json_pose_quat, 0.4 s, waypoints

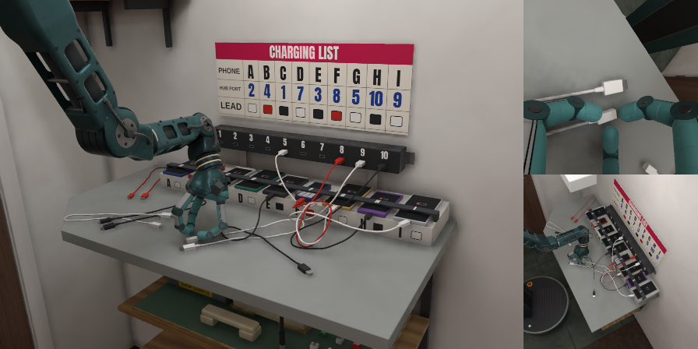R 376 81 15, -50 -7 -86, -55 80 25, 22, tips 0 -20 136, 17 10 137, -17 10 136. Base. Camera -91 -786 491, 58 75 -33, 78 -62 -3
{"arm": {"position": [0.376, 0.081, 0.015], "rotation": [0.255, 0.312, -0.914, -0.050], "gripper": 0.022, "thumb": [0.000, -0.020, 0.136], "index": [0.017, 0.010, 0.137], "middle": [-0.017, 0.010, 0.136]}, "base": [0.000, 0.000, 0.000]}

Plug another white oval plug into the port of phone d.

{"arm": {"position": [0.377, 0.082, 0.006], "rotation": [0.250, 0.219, -0.940, -0.075], "index": [0.016, 0.010, 0.136], "middle": [-0.016, 0.010, 0.136]}, "base": [0.000, 0.000, 0.001]}
